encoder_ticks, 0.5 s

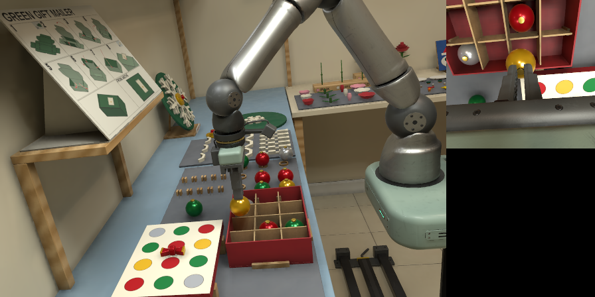R joints 8 25 39 108 -19 54 40, 476 183 143, 0 0 -100, 1 100 0, 9. Torso joints 470. Base. Camera 384 972 551, 13 -93 -35, -99 -8 -14
2144,2331,2489,3280,1827,2658,2506,9,470,0,0,2048

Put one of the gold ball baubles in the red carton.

2138,2337,2496,3276,1822,2658,2520,7,469,0,0,2048
